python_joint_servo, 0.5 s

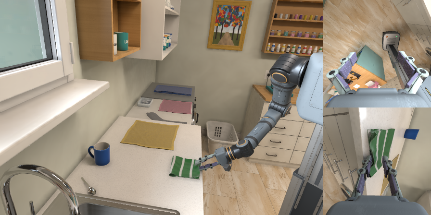R joints -45 11 113 -55 -45 -4, 307 -387 35, 58 -59 -56, 42 -38 83, 29. L joints 4 146 110 145 -77 11, 402 338 511, 0 0 -100, 0 -100 0, 106. Torso joints 928. Camera 1002 174 690, -56 -74 -38, -81 59 6
right.servo_j([-0.780, 0.187, 1.975, -0.953, -0.786, -0.075])
right.gripper.move(0.029)
left.servo_j([0.064, 2.546, 1.919, 2.530, -1.347, 0.198])
left.gripper.move(0.106)
torso.move(0.928)

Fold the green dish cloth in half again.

right.servo_j([-0.846, 0.142, 2.072, -0.952, -0.808, -0.131])
right.gripper.move(0.026)
left.servo_j([0.064, 2.545, 1.920, 2.529, -1.348, 0.199])
